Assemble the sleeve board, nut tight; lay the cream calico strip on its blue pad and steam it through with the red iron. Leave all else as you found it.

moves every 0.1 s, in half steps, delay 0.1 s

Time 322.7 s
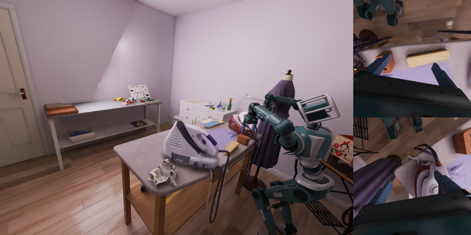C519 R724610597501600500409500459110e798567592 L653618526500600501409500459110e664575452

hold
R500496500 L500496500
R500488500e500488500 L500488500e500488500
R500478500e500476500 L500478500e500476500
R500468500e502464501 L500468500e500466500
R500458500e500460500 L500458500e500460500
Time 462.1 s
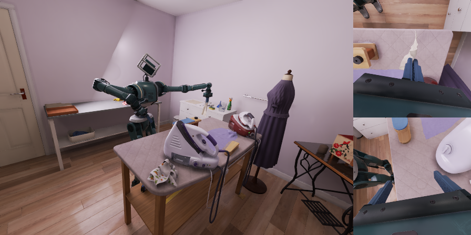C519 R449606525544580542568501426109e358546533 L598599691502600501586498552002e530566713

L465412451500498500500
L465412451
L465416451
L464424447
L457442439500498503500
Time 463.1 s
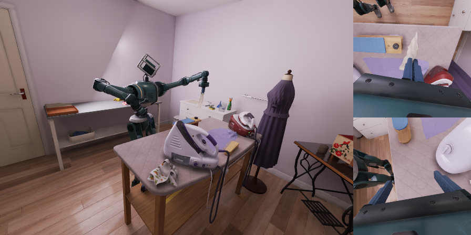C519 R449606525544580542568501426109e358546533 L577571657501600501584498554002e528545705

L444514414499498502500e495478472
L445528419e501496470
L448542421e506508468
L449550424499498502500
L449554427
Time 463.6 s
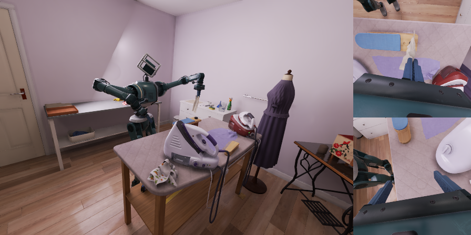C519 R449606525544580542568501426109e358546533 L562578634500600501584499555002e527541698

L454548433
L467538449497500500500
L480522468
L489510485
L497504495
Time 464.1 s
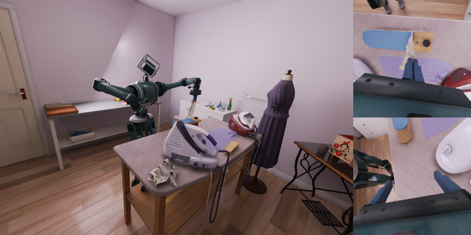C519 R449606525544580542568501426109e358546533 L553588621500600500583500556002e528545690

hold
hold
L500500500
hold
hold
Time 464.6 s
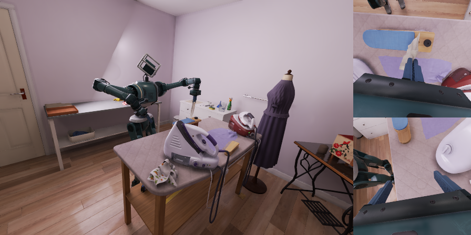C519 R449606525544580542568501426109e358546533 L553588620500600500583500556002e529545689

hold
hold
hold
hold
hold
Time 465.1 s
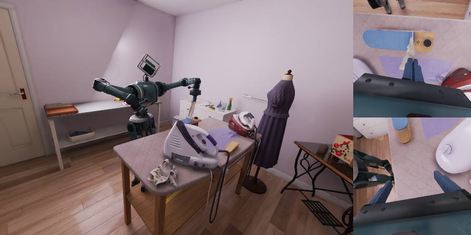C519 R449606525544580542568501426109e358546533 L553588620500600500583500556002e529545689

hold
hold
hold
hold
hold
